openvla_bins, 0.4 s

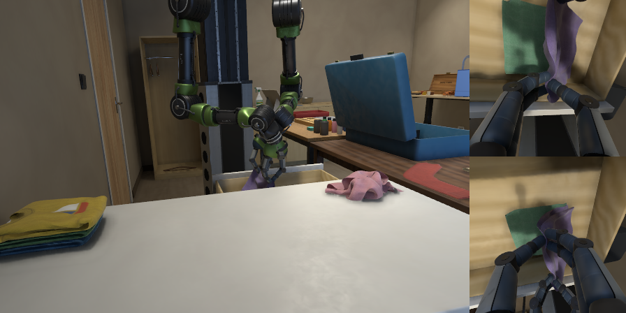R 134 83 1123, -13 95 29, -97 -7 -24, 0, tips 0 -11 145, 12 3 146, -12 4 147. L 107 56 1237, -10 99 12, -96 -6 -26, 0, tips 0 8 144, 12 -4 147, -12 -3 146. Base. Camera 1149, -4 -97 -24

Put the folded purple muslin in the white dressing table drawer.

149 145 137 127 119 140 0 128 128 128 128 128 128 128 128 128 150 145 137 126 128 141 0 128 128 128 128 128 128 128 128 128 128 128 128
